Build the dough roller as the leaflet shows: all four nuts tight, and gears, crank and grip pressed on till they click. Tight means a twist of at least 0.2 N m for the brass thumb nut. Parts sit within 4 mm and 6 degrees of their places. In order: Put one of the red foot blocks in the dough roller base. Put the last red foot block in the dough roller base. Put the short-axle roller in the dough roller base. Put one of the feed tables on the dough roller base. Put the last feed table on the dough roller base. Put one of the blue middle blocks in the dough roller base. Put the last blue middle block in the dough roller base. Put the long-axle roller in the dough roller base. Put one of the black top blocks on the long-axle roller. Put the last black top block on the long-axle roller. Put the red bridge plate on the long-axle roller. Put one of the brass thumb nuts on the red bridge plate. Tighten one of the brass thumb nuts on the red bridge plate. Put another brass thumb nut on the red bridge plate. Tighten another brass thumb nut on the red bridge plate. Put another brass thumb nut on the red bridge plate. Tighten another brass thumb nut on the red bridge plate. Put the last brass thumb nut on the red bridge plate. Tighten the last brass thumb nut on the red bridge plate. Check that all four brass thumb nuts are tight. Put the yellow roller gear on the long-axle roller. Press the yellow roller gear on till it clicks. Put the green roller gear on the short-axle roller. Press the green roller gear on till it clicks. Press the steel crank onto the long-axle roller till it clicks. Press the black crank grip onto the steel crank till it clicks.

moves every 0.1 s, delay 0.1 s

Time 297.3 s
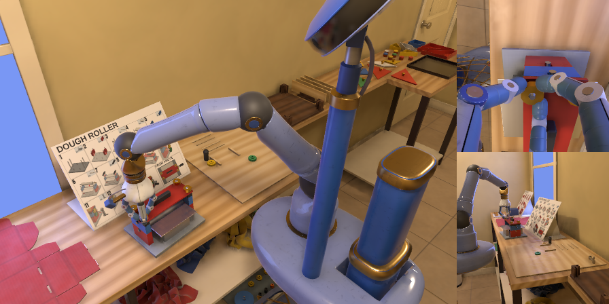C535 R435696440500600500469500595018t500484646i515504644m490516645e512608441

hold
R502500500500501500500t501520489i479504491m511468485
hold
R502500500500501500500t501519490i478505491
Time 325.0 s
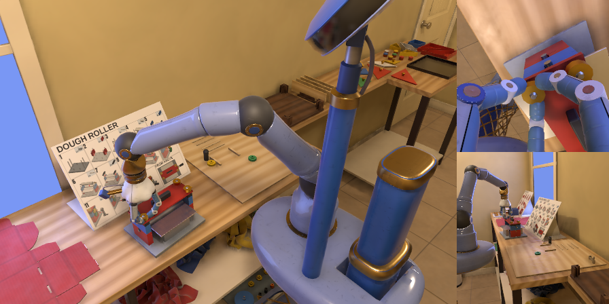C535 R435696440500600500519500598018t500484644i517502644m488513644e513609437

hold
R501499501500502500500t501513493i474509490m511473486
R501499501500507500500
R501500501500511500500
R501500501500508500500
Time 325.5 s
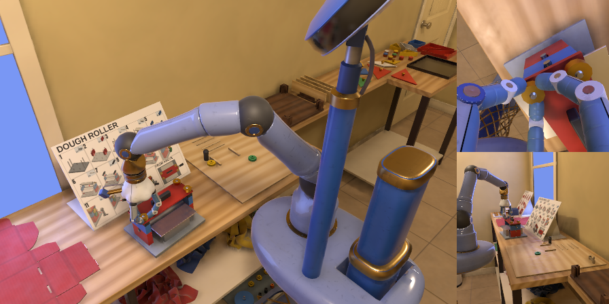C535 R435696441500600500523500597018t500483644i517502644m487513645e513609436

R501499500500504500500
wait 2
Rt501511495i480505492m512480489
Rt500504498i494500498m504494497
R501500501t500499500i500501500m499500500
R501500501t500499500i501502500m498500500
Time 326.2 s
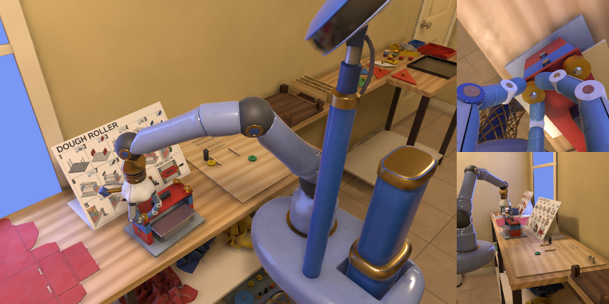C535 R435696440500600500529500596019t500483645i517501644m487514645e513609436

Rt500498500i501503500m497500500
Rt500498500i501503500m497500500
Ri500503500
hold
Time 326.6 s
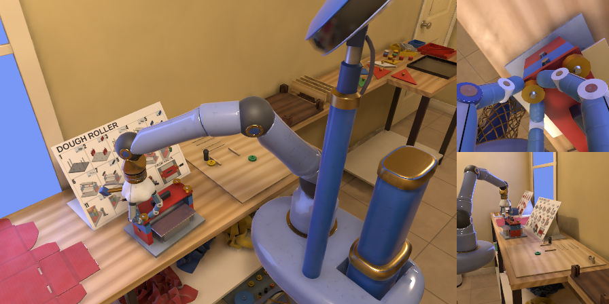C535 R435696441500600500530500595025t500480645i520502645m485514645e513609436

R500499500
R500498500
R500495500
R500491500
R501488500
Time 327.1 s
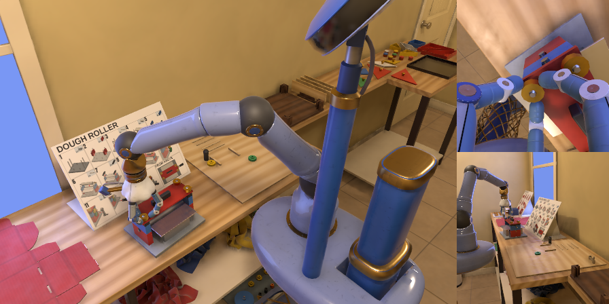C535 R435696441500600500530500595026t500479645i520504645m484515645e513609436

R501487500t500499501i501503501m498499501
R500488500t500497501i501505501m497499501
R500493500t500497501i502506501m496499501
Rt500497501i501505501m497499501
